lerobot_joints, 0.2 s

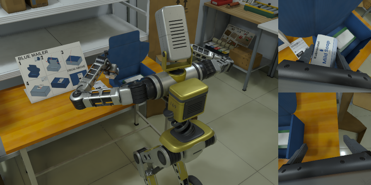R joints 39 66 -31 125 -121 77 34, 471 -277 866, 60 13 -79, 21 -98 0, 110. L joints 68 56 -60 113 -102 62 7, 502 142 892, 47 -50 -73, -73 -68 0, 61. Torso joints 278. Base. Camera -879 776 1792, 70 -42 -57, -52 -86 0
{"right_j1.pos": 38.8, "right_j2.pos": 66.4, "right_j3.pos": -30.9, "right_j4.pos": 124.8, "right_j5.pos": -120.8, "right_j6.pos": 76.7, "right_j7.pos": 33.7, "right_grip.pos": 100, "left_j1.pos": 67.7, "left_j2.pos": 55.6, "left_j3.pos": -60.1, "left_j4.pos": 113.3, "left_j5.pos": -102.2, "left_j6.pos": 62.0, "left_j7.pos": 7.0, "left_grip.pos": 56, "t1.pos": 277.5, "forward.pos": 0.0, "left.pos": 0.0, "turn_left.pos": 0.0}

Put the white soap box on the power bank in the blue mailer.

{"right_j1.pos": 38.5, "right_j2.pos": 66.5, "right_j3.pos": -30.9, "right_j4.pos": 124.9, "right_j5.pos": -121.0, "right_j6.pos": 76.5, "right_j7.pos": 33.7, "right_grip.pos": 100, "left_j1.pos": 70.3, "left_j2.pos": 47.1, "left_j3.pos": -62.3, "left_j4.pos": 107.0, "left_j5.pos": -96.2, "left_j6.pos": 63.3, "left_j7.pos": -4.5, "left_grip.pos": 53, "t1.pos": 278.8, "forward.pos": 0.0, "left.pos": 0.0, "turn_left.pos": 0.0}
